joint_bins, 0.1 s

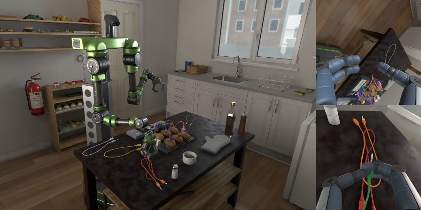R joints 0 -7 106 -10 -56 119, 531 -331 801, 28 -70 -66, -72 -61 34, 0, tips 0 -6 126, 12 -3 126, -12 13 131. L joints 94 0 132 65 -102 136, 215 562 985, 41 2 -91, 88 25 40, 35, tips 0 26 129, 12 -25 130, -12 -25 130. Torso joints 593. Base. Camera 1040 -1378 1549, -38 87 -32, 91 41 2

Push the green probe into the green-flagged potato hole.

126 131 139 132 115 132 0 128 128 128 128 128 128 128 128 128 128 128 128 128 128 128 70 128 128 128 128 128 128 128 128 128 128 128 128 128
